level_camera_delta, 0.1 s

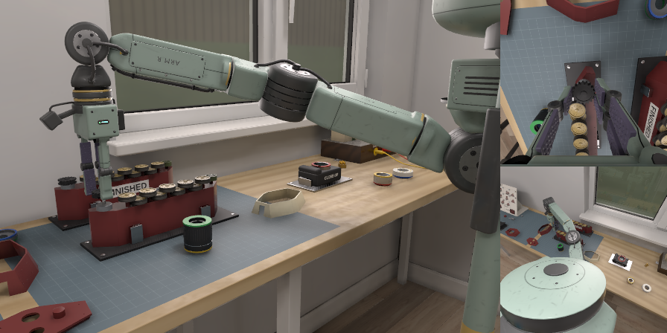R -269 213 716, 0 100 0, -62 0 79, 34. Base. Camera 1113, 0 24 97, 100 0 0

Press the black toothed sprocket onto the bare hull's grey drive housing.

R500501500500500500466 B500500500
